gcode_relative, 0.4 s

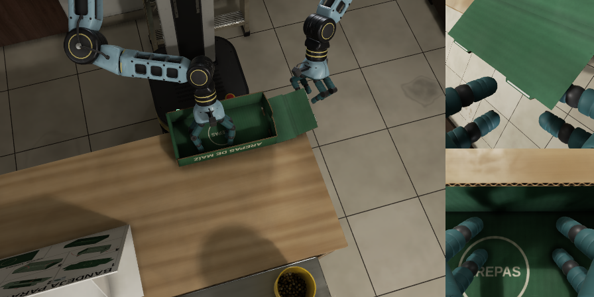R 550 -51 26, 57 0 -82, -1 -100 0, 69, tips 19 -43 129, 19 43 129, -19 43 129, -19 -43 129. L 493 267 15, 57 -15 -81, -77 -44 -46, 36, tips 19 26 110, 19 -26 111, -19 -26 111, -19 26 110. Base. Camera 997 -146 1165, -34 9 -93, 26 96 0

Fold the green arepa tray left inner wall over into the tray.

T1 G91 G1 X0.0 Y0.0 Z0.0 A0.0 B0.0 C0.0 S69.7
T2 G91 G1 X-7.5 Y-16.6 Z26.5 A-12.4 B7.8 C6.7 S36.0
